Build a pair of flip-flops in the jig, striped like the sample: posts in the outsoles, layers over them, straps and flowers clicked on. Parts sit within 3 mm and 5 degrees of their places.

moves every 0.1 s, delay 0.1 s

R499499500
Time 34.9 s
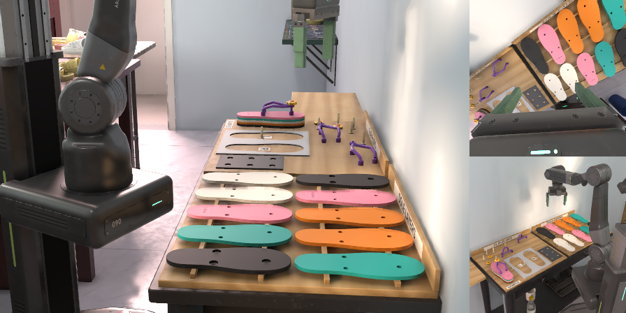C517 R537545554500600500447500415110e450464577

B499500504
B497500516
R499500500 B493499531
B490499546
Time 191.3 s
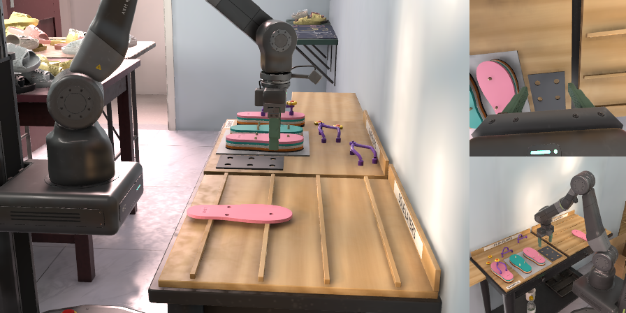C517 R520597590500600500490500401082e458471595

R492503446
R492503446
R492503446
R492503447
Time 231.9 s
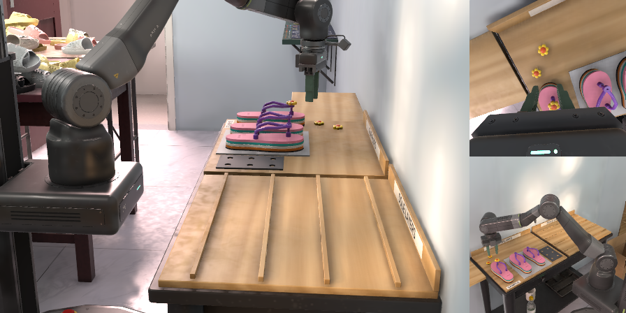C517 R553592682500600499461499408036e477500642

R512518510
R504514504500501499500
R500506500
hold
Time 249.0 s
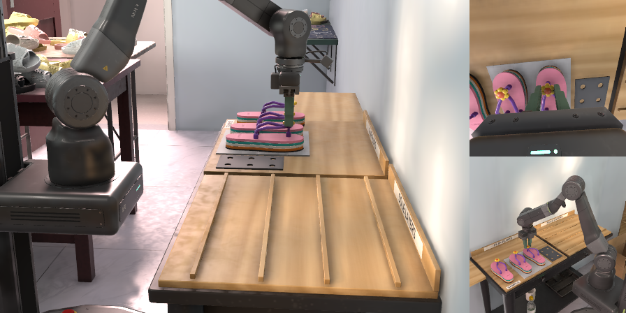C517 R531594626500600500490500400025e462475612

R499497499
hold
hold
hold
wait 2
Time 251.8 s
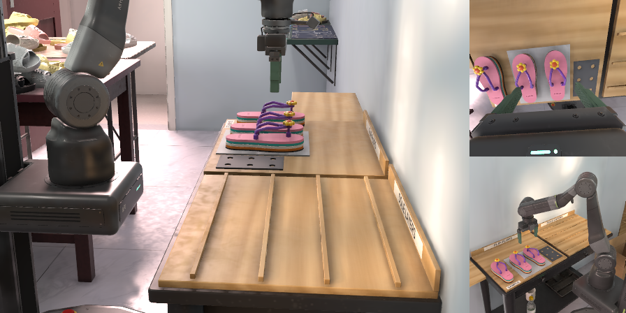C517 R522570633500600500490500400110e445467608

R496492502
hold
hold
hold
hold
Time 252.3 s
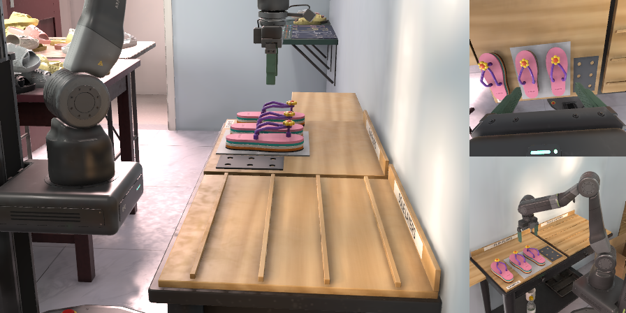C517 R521568634500600500490500400110e443467607

R499500500
hold
hold
R500500499
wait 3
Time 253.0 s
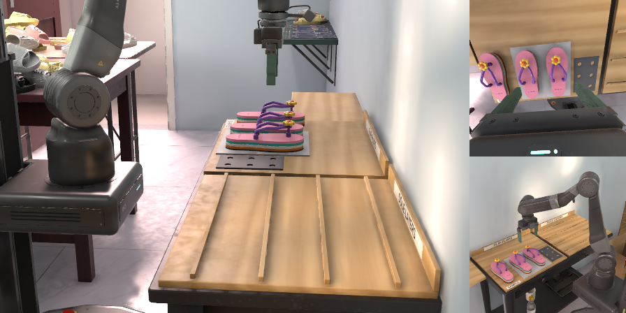C517 R521568634499600500490500400110e444467608

hold
hold
hold
hold
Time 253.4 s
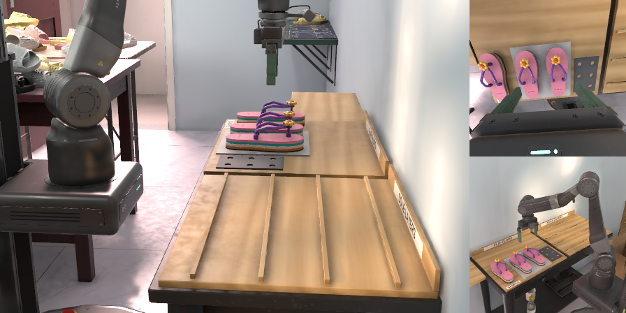C517 R521568634500600500490500400110e444467608

hold
hold
hold
hold
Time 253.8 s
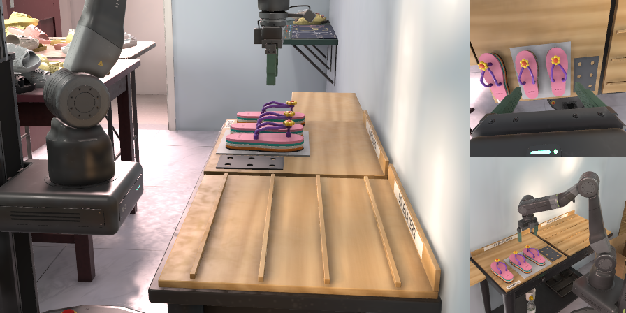C517 R521568634500600500490500400110e443467608

done
